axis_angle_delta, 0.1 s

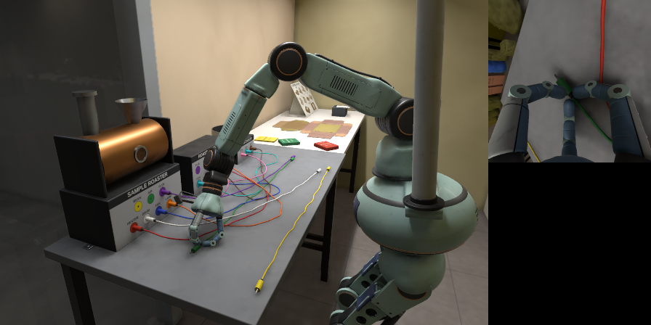R 451 387 7, -4 59 -80, 5 -80 -60, 13, tips 0 -15 132, 13 6 132, -13 7 132. Base. Camera 4 1033 534, 40 -85 -34, -91 -42 -1

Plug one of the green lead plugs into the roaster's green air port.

position: 0.0 0.0 -0.4; rotation: -0.17 0.90 -0.40 0.1; gripper: 0.8; thumb: 0.0 -0.1 0.0; index: -0.5 -0.1 0.0; middle: 0.4 -0.2 0.0
base: 0.0 0.0 0.0
